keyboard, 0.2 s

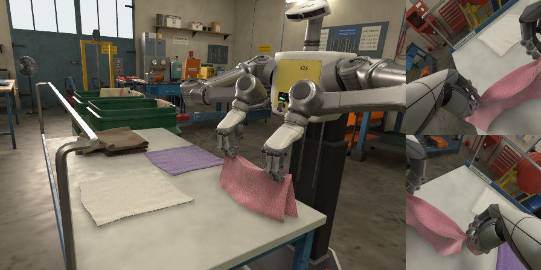R 117 299 875, 17 98 11, -82 20 -53, 0, tips 18 47 132, 28 61 135, 7 63 135, -11 57 131. L 225 300 710, 18 98 11, 82 -21 54, 1, tips 18 -46 132, 26 -63 135, 5 -64 135, -11 -58 131. Base. Camera 1236, 1 26 96, 100 -4 0

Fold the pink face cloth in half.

R> d3 r9 w6 i2 l3 L> d3 r8 w6 i2 l3 x1 middle 0 1 -1
